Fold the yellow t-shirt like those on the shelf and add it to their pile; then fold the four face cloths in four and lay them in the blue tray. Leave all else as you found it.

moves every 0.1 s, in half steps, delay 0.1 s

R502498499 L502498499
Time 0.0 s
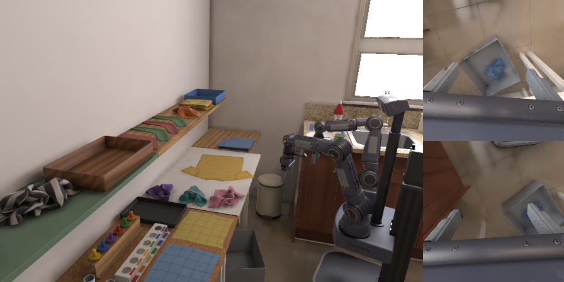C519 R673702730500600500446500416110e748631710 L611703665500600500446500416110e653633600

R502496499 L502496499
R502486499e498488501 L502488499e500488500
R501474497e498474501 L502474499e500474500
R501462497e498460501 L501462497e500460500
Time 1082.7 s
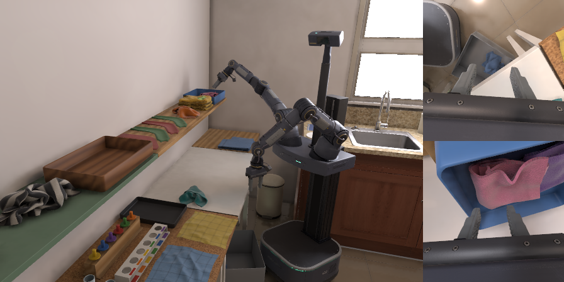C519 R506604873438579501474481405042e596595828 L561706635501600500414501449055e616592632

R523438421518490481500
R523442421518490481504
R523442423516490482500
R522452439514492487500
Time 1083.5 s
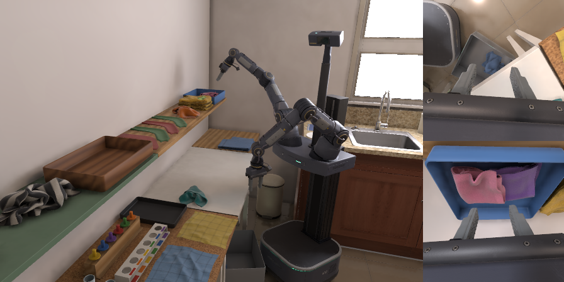C519 R511589853451586510481500402050e600582820 L561706635501600500414501449055e616592632

R503496497
R506486493
R510470487502500504500
R516448476501500508500
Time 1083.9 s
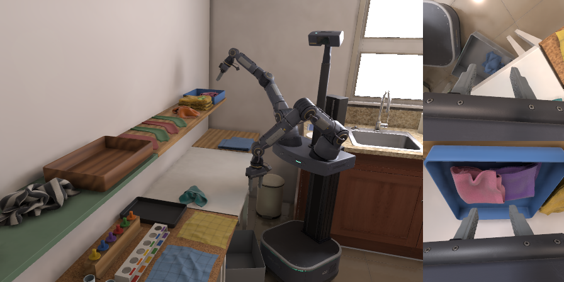C519 R511587852450586510481500402050e600581819 L561706635501600500414501449055e616592632

R518428462503498512500
R520410446504498516500e530456468
R521400428507496517500e537444454
R521396406507494517500e536440441
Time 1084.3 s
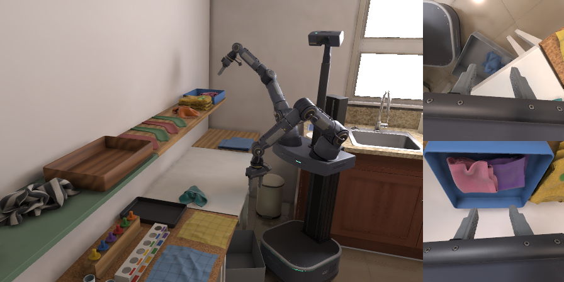C519 R515569841442580512482501402050e606572813 L561705635501600500414501449055e616592632

R514398385506492515500e529440431
R505408363507490512500e522442419
R494424344508488508500e515444407
R485448328506488504500e504452398
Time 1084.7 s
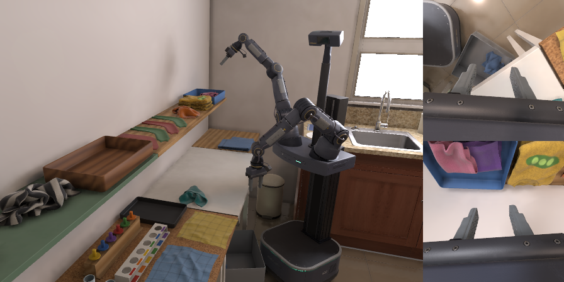C519 R516552818435575512487505401050e611560796 L561706635501600500414501449055e616592632

R473474316506486499500e494458389
R462508318504486494500e482470390
R452540322502488488500
R446568332500490485500
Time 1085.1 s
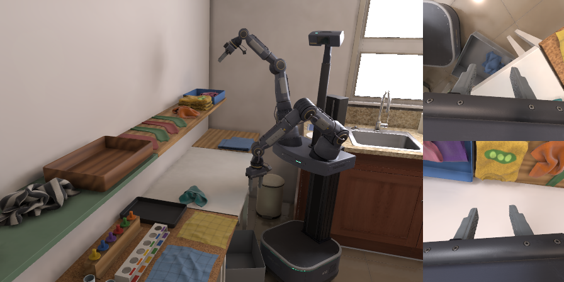C519 R507551777436577509498509400050e607553774 L561706635501600500414501449055e616591632

R444594343498490479500
R445608367495492478500
R451616390492496477500
R459616409492498477500e444524430
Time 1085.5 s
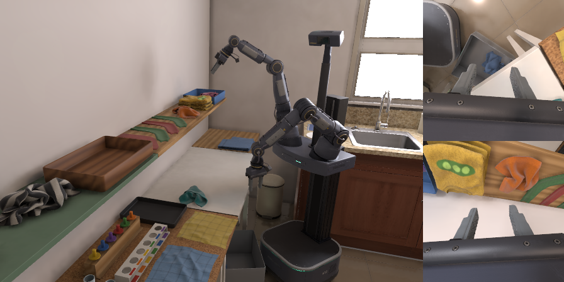C519 R497569751447585504504507400050e596555756 L561706635501600500414501449055e616591632

R467610427493500479500e449528441
R475596446493502483500e457526455
R482576462493502488500e463522470
R491550478496502491500
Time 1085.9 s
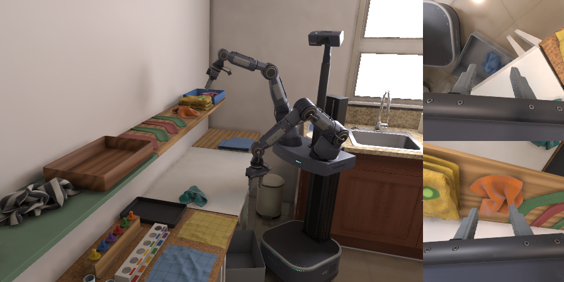C519 R489593736460592500503501400050e588560746 L561706635501600500414501449055e616591632

R497526488498500494500
R502508495
hold
hold
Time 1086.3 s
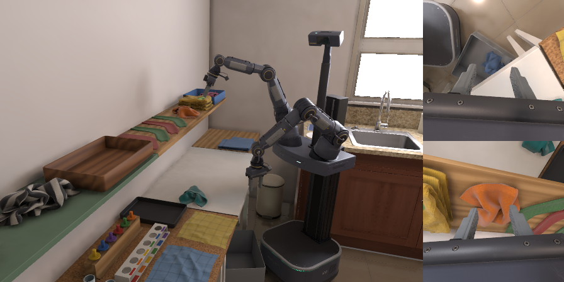C519 R488597734463593499503500400050e586561745 L561706635501600500414501449055e616591632

R503498501
hold
hold
R503498501
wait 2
R482526519500502496497
R462554538501502491494
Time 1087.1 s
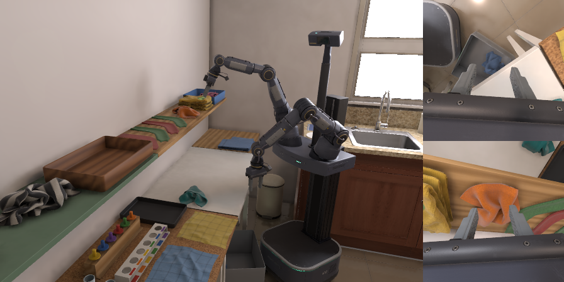C519 R486600737464593499502500400050e584562745 L561705635501600500414501449055e616591632

R447570549500504489500
R447568549500504489492
R449568548500504489500
R455568543500502489500
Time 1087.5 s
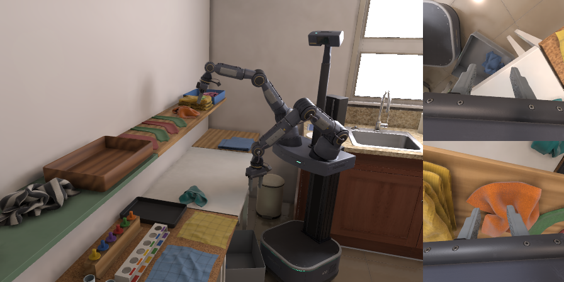C519 R474615747472596500500500400042e570572746 L561706635501600500414501449055e616591632

R472568527
R491564510
R504540498
R506516499
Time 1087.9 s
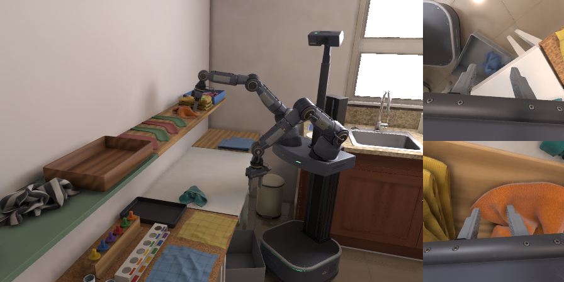C519 R472626749474597500500500400042e565576747 L561706635501600500414501449055e616591632

R504504500
R503504501
R502502499
hold
hold
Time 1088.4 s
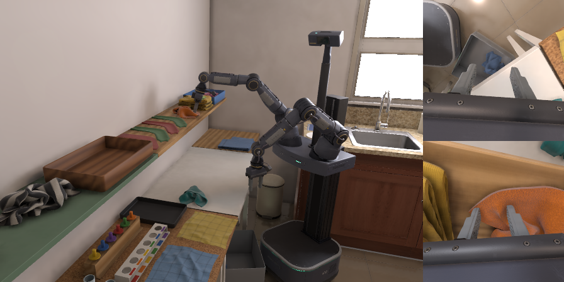C519 R472627749474597500500500400042e566576747 L561706635501600500414501449055e616591632

R503502501
R503504501
hold
hold
R502502499500500500495
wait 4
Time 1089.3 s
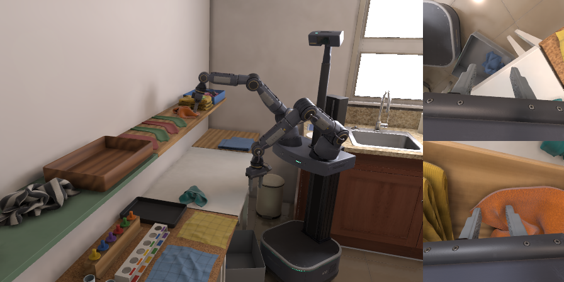C519 R472626749474596500500500400038e566576747 L561706635501600500414501449055e616591632

hold
R503504501500500500496
hold
hold
hold
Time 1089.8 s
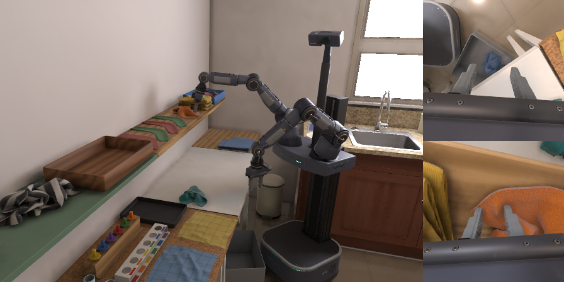C519 R472627749473596499500500400034e566576747 L561706635501600500414501449055e616591632

R504502500502502499496
hold
hold
hold
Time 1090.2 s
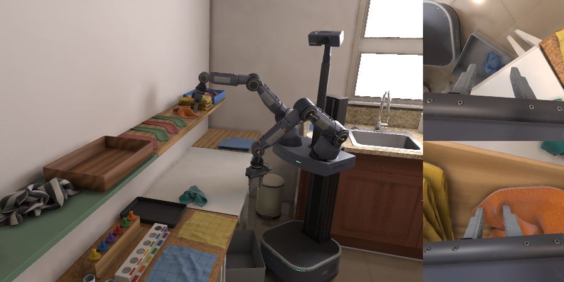C519 R472626749474596500499500400030e566576747 L561706635501600500414501449055e616591632

R503504501499500498496
hold
hold
hold
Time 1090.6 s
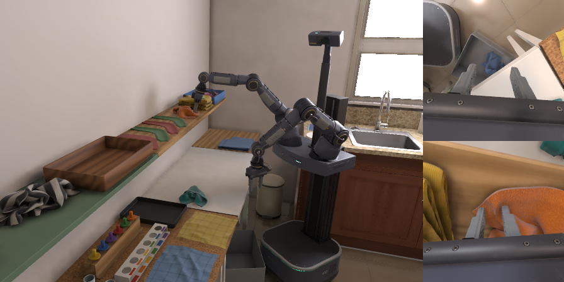C519 R472627749474597500499500400026e565576747 L561706635501600500414501449055e616591632

R503502501500500500496
hold
hold
hold
R503502501502500499496
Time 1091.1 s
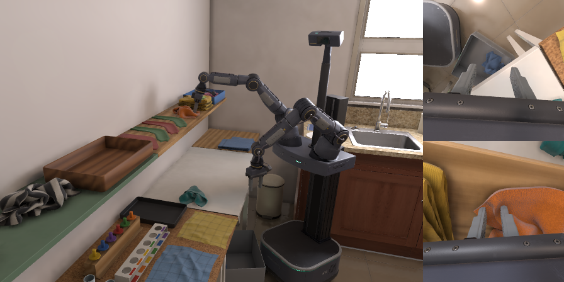C519 R472627749474597500499499400023e565576747 L561706635501600500414501449055e616591632

hold
hold
hold
R503504501500500500496
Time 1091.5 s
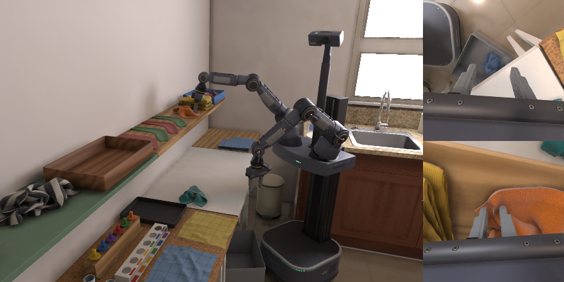C519 R472627749474597500499500400019e565576747 L561706635501600500414501449055e616591632

hold
hold
hold
R503502501500500500496
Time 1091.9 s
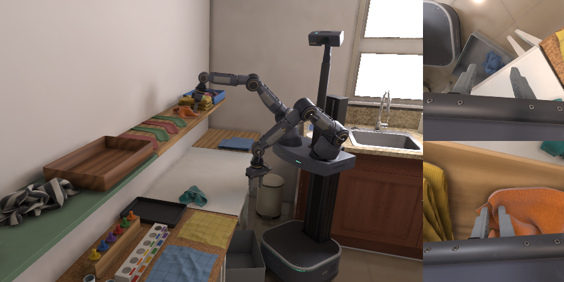C519 R472627749474597500500500400012e565576747 L561706635501600500414501449055e616591632

hold
hold
hold
R503502501500500500494
R503502501500500500494
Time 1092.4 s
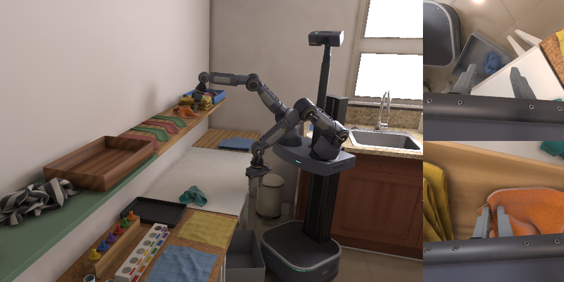C519 R472626749474597500500500400005e565576747 L561706635501600500414501449055e616591632

hold
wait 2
R503504501502500499490
hold
hold
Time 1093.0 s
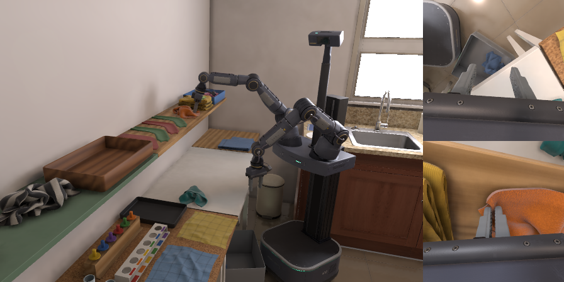C519 R472627749474597500500500400004e565576747 L561705635501600500414501449055e616591632

R503502501500500500500
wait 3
R506484499
R512464497
R514448496
